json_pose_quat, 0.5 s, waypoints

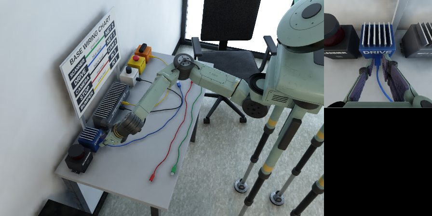R 839 302 51, 63 -1 -78, -1 -100 0, 24. Base. Camera 350 918 1093, 22 -63 -74, -95 -32 0
{"arm": {"position": [0.839, 0.302, 0.051], "rotation": [0.003, 0.943, -0.004, 0.333], "gripper": 0.024}, "base": [0.000, 0.000, 0.000]}

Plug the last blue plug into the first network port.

{"arm": {"position": [0.803, 0.273, 0.097], "rotation": [0.021, 0.941, -0.057, 0.333], "gripper": 0.034}}
